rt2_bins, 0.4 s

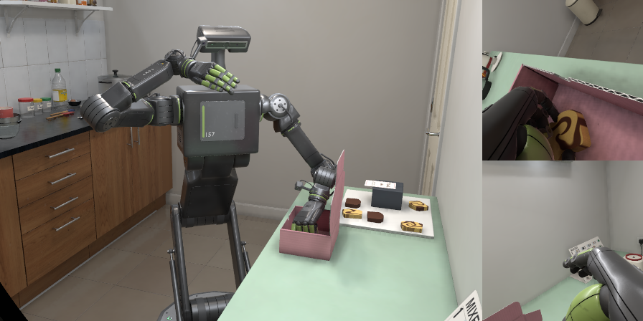R 350 -33 492, 34 75 -57, 92 -14 37, 96, tips 15 -12 123, 21 106 124, 4 106 125, -13 107 122, -28 104 102. L 460 184 6, 19 7 -98, -43 90 -2, 24, tips 17 -20 110, 16 -74 112, 6 -44 73, -10 -41 65, -22 -39 59. Base. Camera 1713 -402 662, -92 27 -27, 28 96 2

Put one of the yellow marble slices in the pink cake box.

0 128 127 128 128 128 128 0 128 128 128 128 128 128 128 128 128 128 128 128 128 128 128 128 128 128 128 128 128 138 127 135 133 128 121 132 128 128 129 128 128 128 129 128 129 128 128 128
